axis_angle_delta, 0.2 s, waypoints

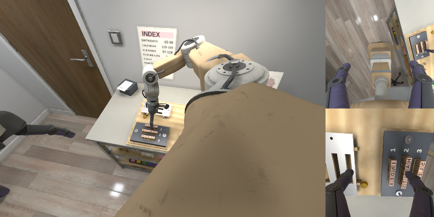R 309 -412 92, -1 1 -100, -33 94 1, 116, tips 0 -67 146, 0 66 147. L 347 -3 409, 0 0 -100, 0 -100 0, 126, tips 0 75 146, 0 -74 147. Base. Head -60 50. Camera 54 -71 697, 32 -56 -77, -87 -50 0

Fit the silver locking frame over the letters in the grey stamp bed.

right position: 3.0 -5.7 -0.5; rotation: -0.15 -0.77 -0.62 0.8; gripper: 12.3; thumb: 0.0 -0.3 0.0; index: 0.0 0.4 -0.1
left position: 0.0 0.1 0.0
base: 0.0 0.0 0.0
head: 0.1 0.0
